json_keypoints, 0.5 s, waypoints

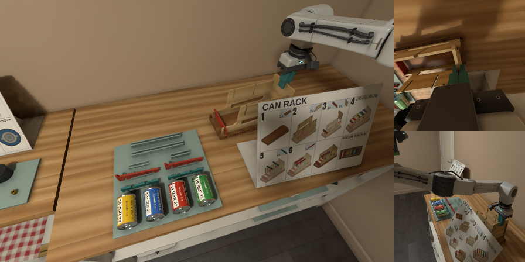R 880 -391 176, 0 0 -100, -12 -99 0, 5. Base. Camera 510 162 606, 56 -27 -79, -43 -90 0
{"arm": {"points": [880.2, -390.7, 295.8, 882.0, -378.4, 175.8, 878.9, -403.4, 175.8]}, "base": [0.0, 0.0, 0.000]}

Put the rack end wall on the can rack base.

{"arm": {"points": [880.1, -390.9, 285.2, 881.8, -381.2, 165.2, 879.3, -401.0, 165.2]}}
